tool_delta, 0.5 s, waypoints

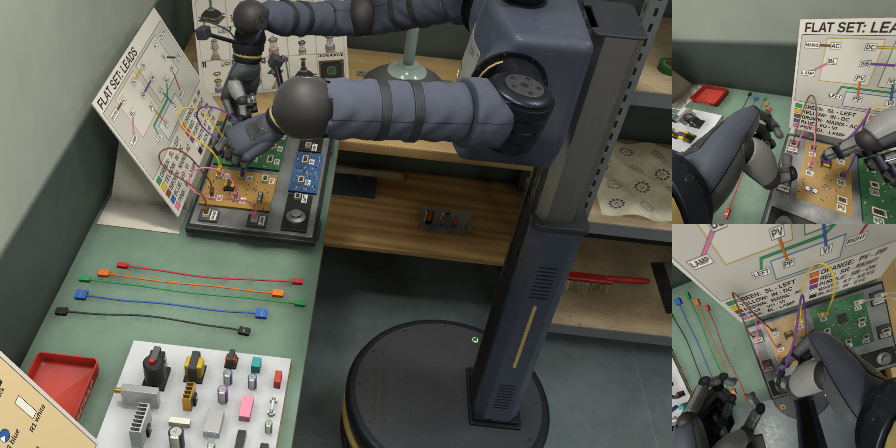R -132 920 1355, 25 62 -74, -45 75 48, 0, tips 15 36 124, 16 54 126, 7 45 62, -10 42 56, -22 41 51. L -130 928 1282, -19 87 46, 88 -6 48, 14, tips 18 -26 107, 17 -67 108, 6 -43 74, -10 -40 66, -21 -40 59. Base. Camera 1899, 5 65 76, 100 -7 0

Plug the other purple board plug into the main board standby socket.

R418559448462477443500t501511497i502489496m500500500r500501499l500501500 L534504531471493516501t500501500i500500500m500500500r500500500l500500500 B500500500
